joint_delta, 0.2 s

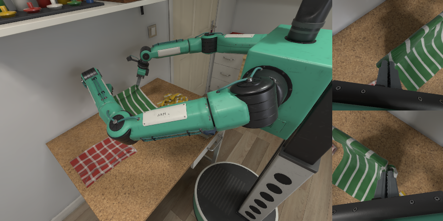R joints 83 -2 -90 44 84 -63 3, 790 99 989, 25 27 -93, 70 -71 -1, 2. L joints 66 36 -55 60 75 -79 -29, 791 332 991, 24 -28 -93, -71 -70 3, 3. Torso joints 714. Base. Camera 14 655 1555, 52 -54 -66, -75 -66 -4

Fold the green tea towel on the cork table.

R480502489503507505502498 L480508485508506513503503 B500500500
